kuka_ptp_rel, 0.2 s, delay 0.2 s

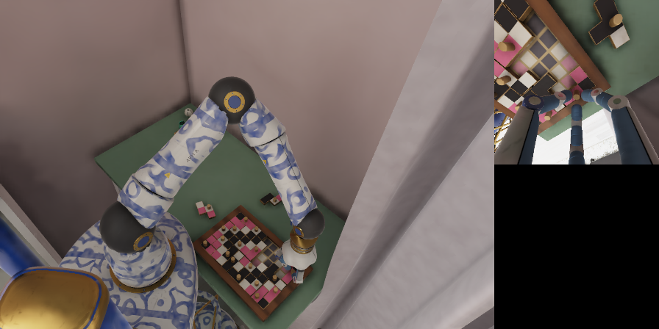R joints 38 52 -50 120 65 42 -22, 137 -383 811, 0 0 -100, -34 -94 0, 18, tips 0 -17 146, 15 9 146, -15 9 147. Torso joints 545. Base. Camera -306 -267 1784, 64 4 -77, 10 -99 3

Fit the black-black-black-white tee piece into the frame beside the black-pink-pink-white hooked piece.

PTP_REL {A1 -2.26, A2 -0.16, A3 0.00, A4 -2.33, A5 -2.40, A6 1.08, A7 -3.78}
GRIP(18.2)
